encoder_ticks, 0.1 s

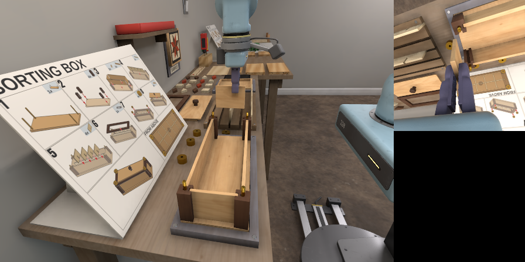R joints 0 24 7 121 -15 41 3, 477 41 142, 0 0 -100, 7 100 0, 5. Torso joints 528. Base. Camera 443 574 297, 23 -86 -46, -97 -22 -7
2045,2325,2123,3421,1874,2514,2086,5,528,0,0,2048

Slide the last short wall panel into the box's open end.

2035,2329,2133,3419,1866,2512,2072,0,528,0,0,2048
